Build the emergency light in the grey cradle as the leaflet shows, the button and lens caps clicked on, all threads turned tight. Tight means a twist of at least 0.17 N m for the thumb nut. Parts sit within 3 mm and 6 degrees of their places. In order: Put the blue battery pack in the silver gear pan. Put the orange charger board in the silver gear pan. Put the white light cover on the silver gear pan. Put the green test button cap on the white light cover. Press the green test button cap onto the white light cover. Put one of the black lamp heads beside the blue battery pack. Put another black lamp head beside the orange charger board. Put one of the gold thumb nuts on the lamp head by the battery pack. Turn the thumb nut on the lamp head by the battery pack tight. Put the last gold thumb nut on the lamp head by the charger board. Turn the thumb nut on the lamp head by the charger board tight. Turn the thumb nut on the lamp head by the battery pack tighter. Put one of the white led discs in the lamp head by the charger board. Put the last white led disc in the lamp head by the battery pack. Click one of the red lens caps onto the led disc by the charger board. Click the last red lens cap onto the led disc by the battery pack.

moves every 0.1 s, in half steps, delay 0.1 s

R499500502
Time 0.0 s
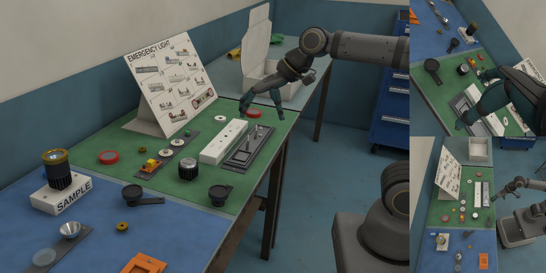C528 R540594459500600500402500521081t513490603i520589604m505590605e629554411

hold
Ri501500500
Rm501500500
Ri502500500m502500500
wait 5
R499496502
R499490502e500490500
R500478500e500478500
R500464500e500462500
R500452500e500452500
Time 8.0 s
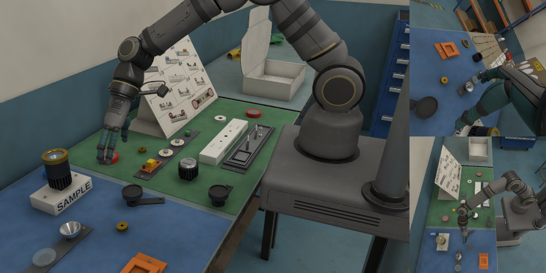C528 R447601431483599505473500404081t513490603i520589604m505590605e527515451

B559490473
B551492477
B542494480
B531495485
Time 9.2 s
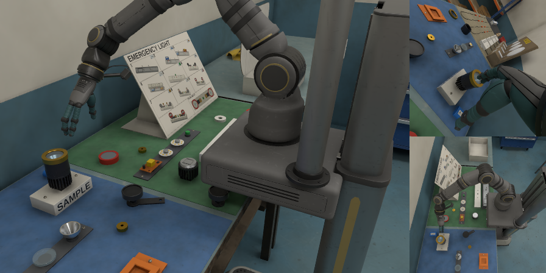C528 R425601457484598506465500406081t513490603i520589604m505590605e506515470

R410524513500502500500t500511501i500486501m500488500
R391542516t500512500i500488500m500488500
R391568516t500511500i500496500m500489500
R405592514t500504500i500496500m500495500
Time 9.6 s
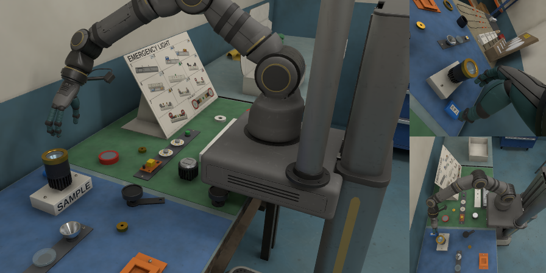C528 R412604459484599506465500406060t513502605i520573606m505576605e498524471

R430614511500502503500t500502500i500500499m500499500
R454624507t500511500i500494500m500496500
R475614506t500502500i500499500m500498500
R489594501t500509499i500495500m500495499
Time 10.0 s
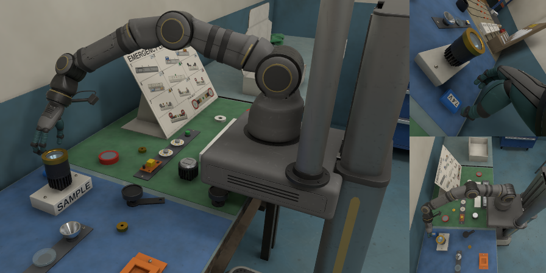C528 R400622460484599506464500407048t513510605i520570605m505571605e487544471

R496560502t500497500i500502500m501500500
Rm500501500
hold
Ri500501500
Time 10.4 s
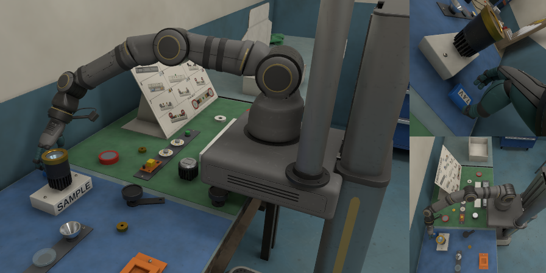C528 R399632460483598506464500407048t513509605i520570605m506570605e485554471

hold
hold
R504514501500502500500
R506530499
R504542501
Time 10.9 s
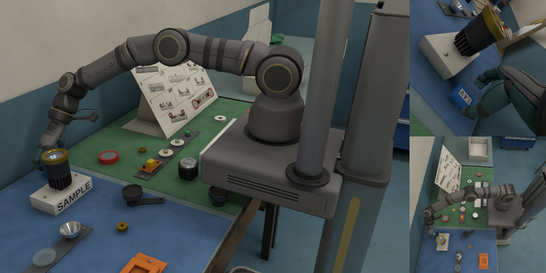C528 R399633460483598506464500407050t513508605i520571605m505571605e485554471

R499542502500502500500t500502500i500497500m500497500
Rt500508500i500492500m500492500
Rt500511500i500488500m500488500
Rt500511500i500488500m500488500
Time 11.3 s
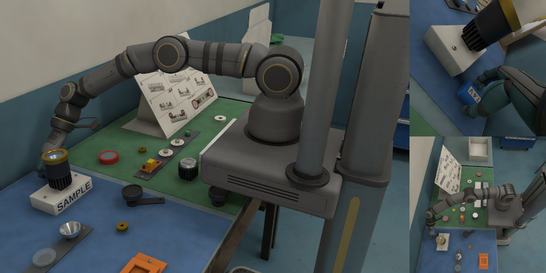C528 R399639460484598507463500407041t513512605i520566605m505566605e484559471

Rt500501500i500499500m500499500
Rt501504499i500499499m500501499
Rt501511498i499498499m500499499
Rt501513497i499495499m500495498
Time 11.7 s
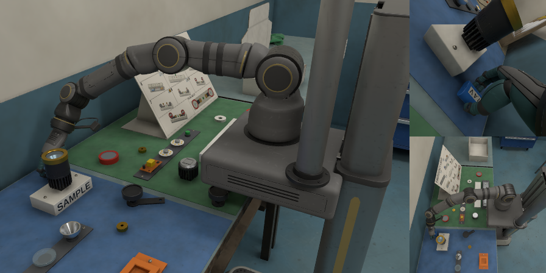C528 R399639460484598507462500407033t513516605i520562605m505562605e484559471

hold
R509486505500504500500t501512497i500491498m500492498
R522464515500512500500
R548442530500524500500
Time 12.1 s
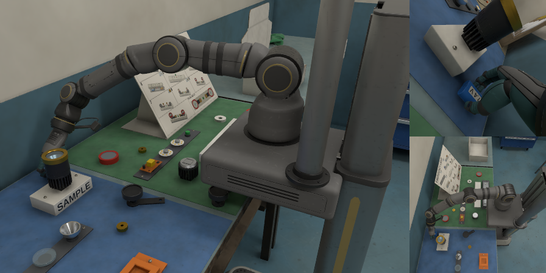C528 R400638460484598507462500408030t513518604i520561605m505560605e484559471

R578428549498538499500i499492499m500494499e556348532
R606422563498550499500
R620420571498558499500
R625422573500562497500
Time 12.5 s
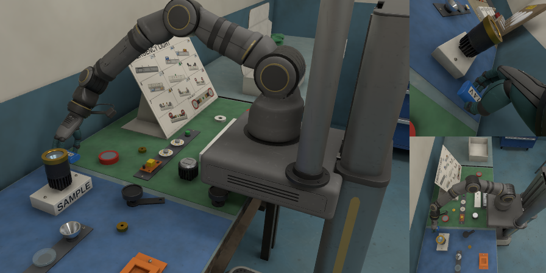C528 R411627468485598509444499417030t513518604i520560605m506560605e491538476

R627424575500562497500
R625424573500562497500
R625424573500562497500
R624424575500562497500
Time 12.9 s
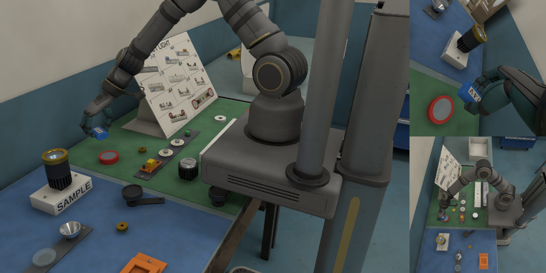C528 R431615480489598514419499441030t513518604i520560605m506560605e509517479

R624424575500562500500
R623422574500562500500
R623422574500562500500
R621422575498560499500
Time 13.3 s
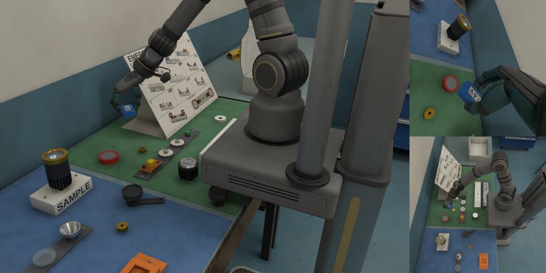C528 R450603492494598517404499471030t513518604i520560605m506560605e527504472

R621424575498562499500
R620424577498562499500
R620422574498562499500
R619422576498562499500
